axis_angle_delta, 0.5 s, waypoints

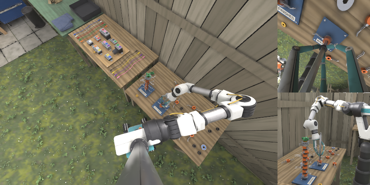R 247 -335 124, -6 32 -95, -86 -50 -11, 25, tips 0 -20 198, 15 9 197, -16 8 198. Base. Camera 45 -25 1163, 35 -9 -93, -27 -96 0

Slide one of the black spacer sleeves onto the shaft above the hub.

position: 0.0 0.0 -4.7; rotation: -0.84 -0.44 -0.30 0.3; gripper: 2.7; thumb: 0.0 -0.2 0.0; index: 0.1 0.1 0.0; middle: -0.2 0.1 0.0
base: 0.0 0.0 0.0
